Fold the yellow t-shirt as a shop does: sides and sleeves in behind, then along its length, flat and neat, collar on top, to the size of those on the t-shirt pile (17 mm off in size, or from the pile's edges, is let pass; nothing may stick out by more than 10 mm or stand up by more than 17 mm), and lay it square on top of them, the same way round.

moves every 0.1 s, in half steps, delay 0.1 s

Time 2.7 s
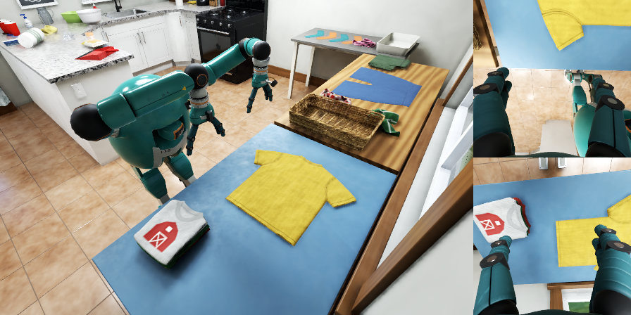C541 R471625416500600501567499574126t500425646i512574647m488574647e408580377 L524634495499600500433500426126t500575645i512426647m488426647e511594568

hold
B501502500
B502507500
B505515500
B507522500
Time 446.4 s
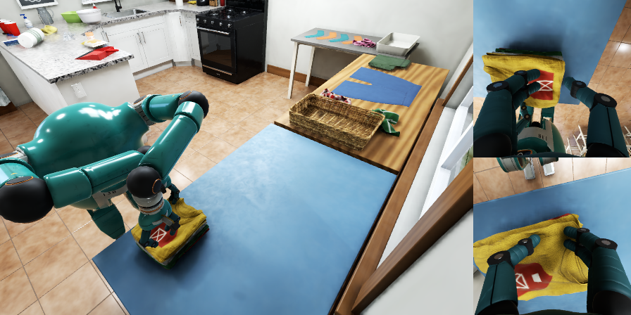C541 R431675387501600501575498566036t500473645i512526646m488526647e391594326 L443654339492600501442496419037t500527645i512474646m488474647e466589412

R498464499i500501500
R498464496497496500500t500499500i500499500e489474501
R494462491497492500500
R491464483497490500500
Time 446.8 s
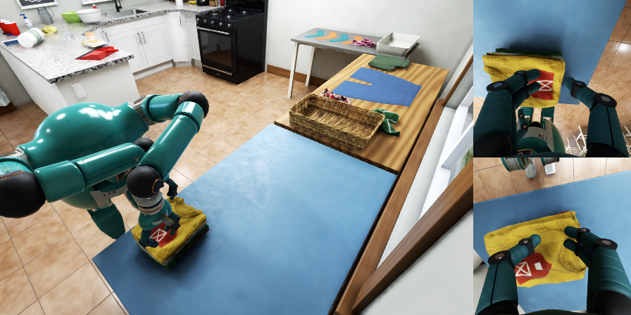C541 R430668387501600500573499568036t500473645i512527647m488526647e390590327 L443654339492600501442496419037t500527645i512474646m488474647e466589412

R485466476497492500500
R480468467497492500500
R475468463497490500500
R472474458497490500500
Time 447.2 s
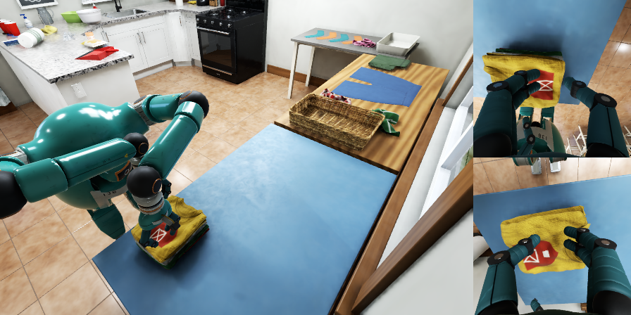C541 R427660381502600498568500573037t500472645i512526647m488526647e384586323 L443654339492600501442496419037t500527645i512474646m488474647e466589412

R471478455496492499500
R469482451494492501500e453486469
R469484451496492502500e453488472
R471490452497494500500e455498470
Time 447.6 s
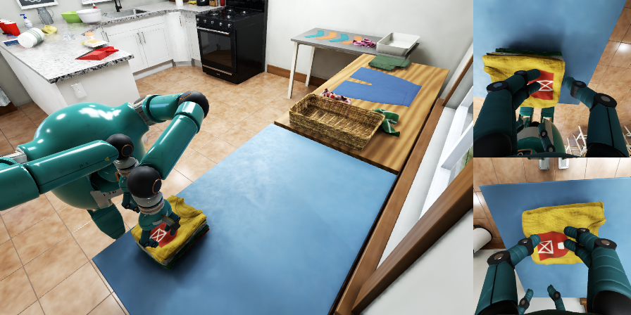C541 R421655371502600495564502577037t500472645i512526647m488526647e375583316 L443654339492600501442496419037t500527645i512474646m488474647e466589412

R474494458497496500500e458500473
R482498474499496502500
hold
R500500500
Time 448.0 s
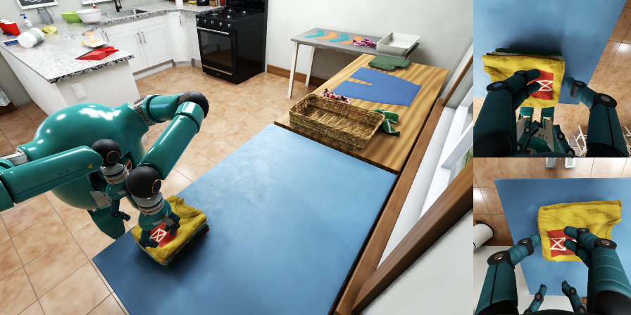C541 R416654363502600494561503579037t500472645i512526647m488526647e367583311 L443654339492600501442496419037t500527645i512474646m488474647e467589412

hold
R500500500t500497500i500503500m500503500 L502500501t500504500i500496500m500496500
R497494498t500488500i500512500m500512500 L507490508t500512500i500488500m500488500e501488508
R495486494t500481500i500520500m500520500 L513480515t500520500i500480500m500480500
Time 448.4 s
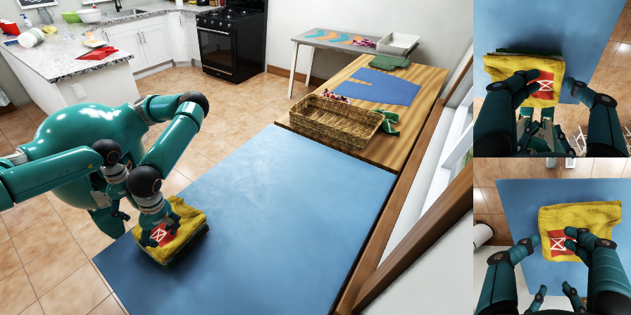C541 R416654363502600494561504579039t500471645i512527647m488527647e367583311 L443654339492600501442496419040t500529645i512472646m488472647e467589412

R493482492t500475500i500526500m500526500 L517472523t500525500i500474500m500474500
R492480491t500472500i500528500m500527500 L521470529t500525500i500472500m500473500
R490478490t500472500i500526500m500528500 L522468530t500528500i500476501m500471500
R489480489t500481500i500521499m500521499 L524470531i500482500m500479499
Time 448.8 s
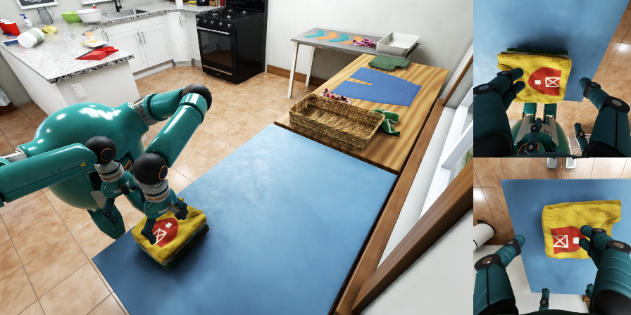C541 R414650361502600494561504579096t500443646i512556648m488556647e364581310 L447648345492600501442496419096t500557646i512443647m488444647e469586417

R487480487t500490500i500514499m500514499 L524476534t500512500i500489500m500487499
R487480485t500495500 L526480538t500505499i500492499
R487482485t500495499 L528486539t500504499
R485484483t500497499 L528490542500500497500t500502499
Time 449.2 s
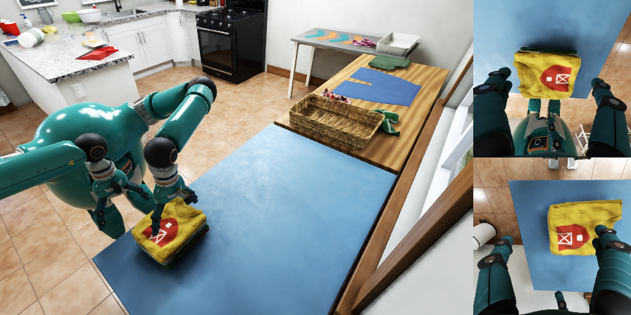C541 R412646358502600494561503579126t500427646i512574647m488574646e359580308 L452643352492600501442496419126t500573646i512427647m488426646e472583425

R483486482 L530492546
R483488482502500501500 L530492546e513490548
R485490481 L532492547501500498500
R483490479502498501500 L529492550
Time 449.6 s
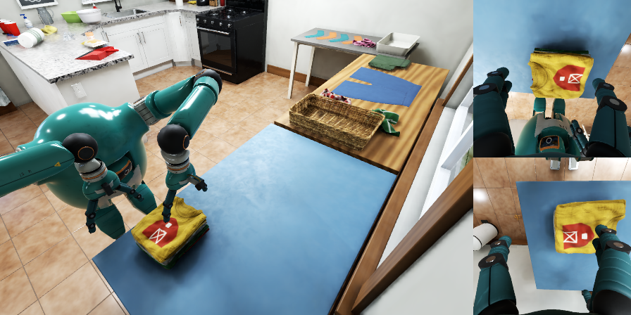C541 R408643355502600495561503579126t500425645i512574647m488574646e353580306 L459641362494600501442497419126t500575645i512426646m488426646e476582435

R481490478e467498490 L531492552500500497500
R483490477502500501500e466498492 L531494552500500497500
R483490477502500501500e469502491 L530494553500500497500
R483492477502498501500e467504490 L530496553
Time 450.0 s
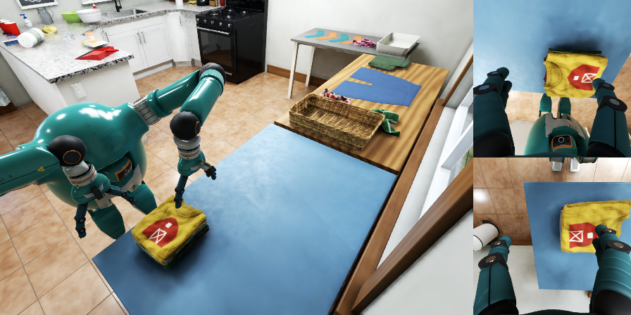C541 R404641350501600496560502580126t500425645i512574647m488574647e347580304 L466640373496600500442498419126t500575645i512426646m488426646e479581446

R483492477503498500500 L528496552501500498500
R481494475 L527498553502500497500
R481494475502500501500 L527496553
R481496475 L527496553500500497500
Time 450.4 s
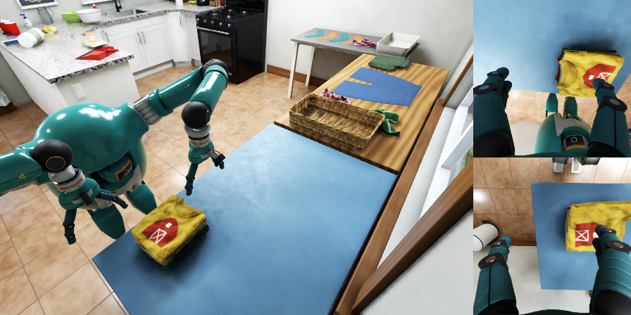C541 R401639344501600498559501580126t500425645i512574647m488574647e340582302 L472639384497600501442499419126t500575645i512426646m488426646e480582458

R484498475502498501500 L525500552
R484498478502498501500 L525500549
R484498478502500501500 L523498545501500498500
R484498478502500501500 L522498544500500497500
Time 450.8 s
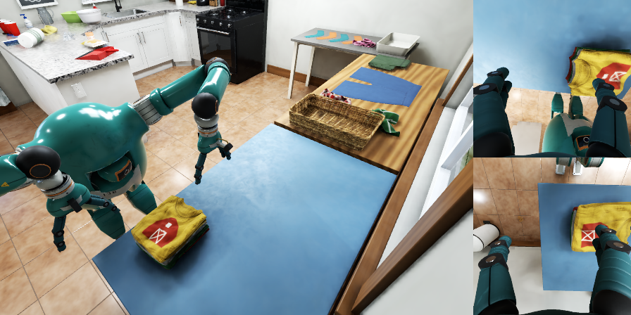C541 R397638339501600499559500581126t500425645i512574647m488574647e333583301 L478638395498600500442499419126t500575645i512426646m488426646e481585470

R486498479 L520500540
R488498483 L518500536
R493500490 L510500523e494500521
hold
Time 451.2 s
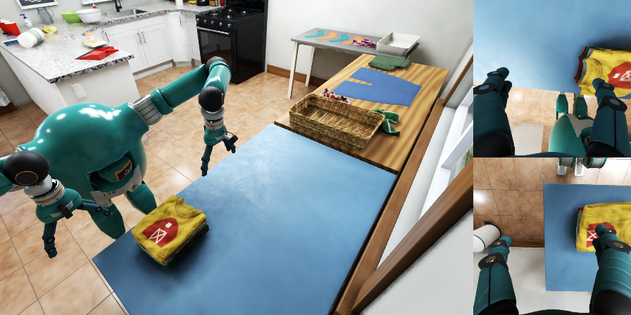C541 R394638335500600500559500581126t500425645i512574647m488574647e328585300 L482638404500600500442499419126t500575645i512426646m488426646e480587479

L500500500
R500500500
hold
hold
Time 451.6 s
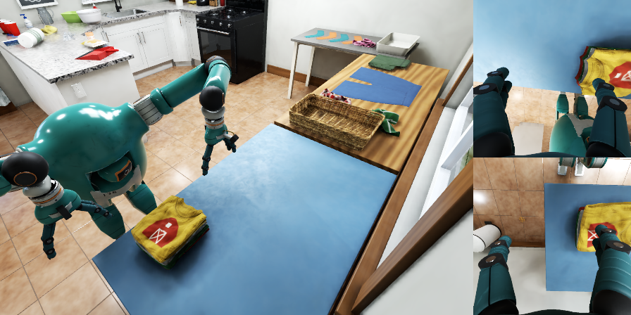C541 R394638335500600500559500581126t500425645i512574647m488574647e328585300 L482638404500600500442500419126t500575645i512426646m488426646e480586480

hold
hold
hold
hold
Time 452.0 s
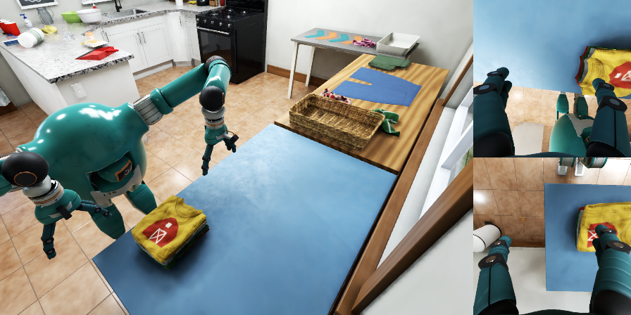C541 R394638335500600500559500581126t500425645i512574647m488574647e328585300 L482638404500600500442500419126t500575645i512426646m488426646e480586480

done
